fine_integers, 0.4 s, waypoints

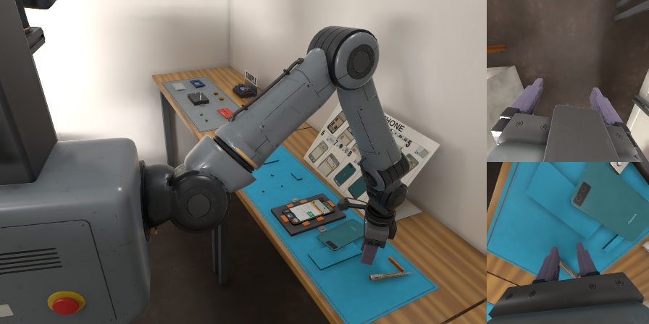R 142 -685 871, 0 0 -100, 89 -46 0, 34. L 463 -22 772, 0 0 -100, 0 -100 0, 94. Base. Camera -428 -226 1572, 82 -17 -55, -19 -98 3
14204,-68510,87122,-26847,-16306,24,3410,46345,-2207,77243,31412,-1,0,9400,0,0,0

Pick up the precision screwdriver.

9779,-69392,86007,-22859,-21565,7,3410,46328,-2215,77233,31414,-9,7,9400,46,23,1
